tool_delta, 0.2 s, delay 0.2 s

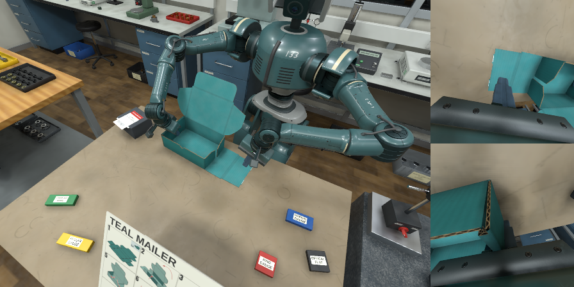R -170 694 705, 25 90 36, -84 0 55, 9. L 138 625 476, -20 97 13, -80 -24 54, 0. Base. Camera 719, 2 74 68, 100 -3 0

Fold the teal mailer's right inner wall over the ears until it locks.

R500537500500500500491 L491502517499500501500 B500500500
